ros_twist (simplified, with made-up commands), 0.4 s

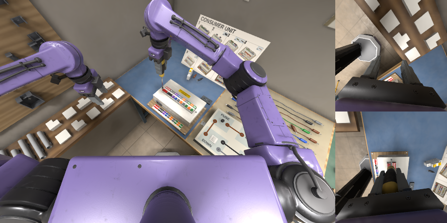R 530 28 225, 0 0 -100, 85 -53 0, 30. L 401 301 187, 1 0 -100, 100 -1 1, 56. Base. Head 0 64. Camera 112 0 617, 44 0 -90, -1 -100 0

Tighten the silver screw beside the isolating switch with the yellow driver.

right_twist: {linear: {x: 0.001, y: 0.000, z: -0.009}, angular: {x: 0.00, y: 0.01, z: 0.05}}
right_gripper: {position: 0.000}
left_twist: {linear: {x: 0.000, y: 0.000, z: 0.000}, angular: {x: 0.00, y: 0.00, z: 0.00}}
left_gripper: {position: 0.056}
cmd_vel: {linear: {x: 0.000, y: 0.000}, angular: {z: 0.000}}
head: {pan: 0.00, tilt: 0.00}
